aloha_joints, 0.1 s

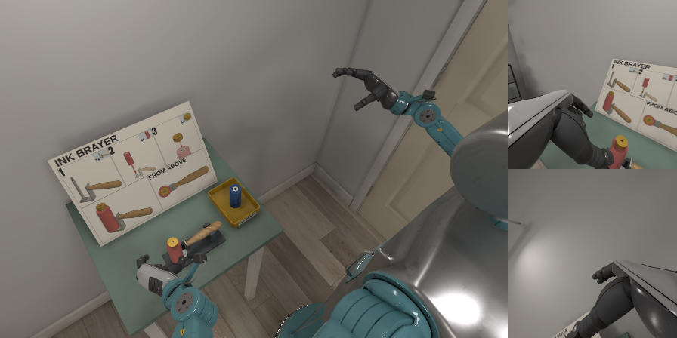R joints 6 39 1 127 -106 24 -121, 466 -191 418, 30 95 4, 93 -30 19, 96, tips 15 -12 123, 21 106 124, 4 106 125. L joints -30 76 3 124 3 -42 137, 435 401 182, 56 -43 -70, -61 -79 0, 47, tips 15 -4 124, 15 -89 125, 6 -44 74. Torso joints 423. Base. Camera 77 450 976, 45 -40 -80, -60 -80 6
[-0.532, 1.322, 0.055, 2.166, 0.056, -0.729, 2.393, 0.49, 0.015, -0.004, 0.124, 0.015, -0.089, 0.125, 0.006, -0.044, 0.074, 0.098, 0.689, 0.020, 2.210, -1.843, 0.422, -2.111, 1.00, 0.015, -0.012, 0.123, 0.021, 0.106, 0.124, 0.004, 0.106, 0.125, 0.423, 0.000, 0.000, 0.000]

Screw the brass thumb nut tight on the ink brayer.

[-0.775, 1.389, 0.385, 2.252, 0.300, -0.874, 2.207, 0.49, 0.015, -0.004, 0.125, 0.015, -0.090, 0.125, 0.006, -0.043, 0.074, 0.099, 0.688, 0.020, 2.211, -1.846, 0.424, -2.107, 1.00, 0.015, -0.012, 0.123, 0.021, 0.106, 0.124, 0.004, 0.106, 0.125, 0.423, 0.000, 0.000, 0.000]
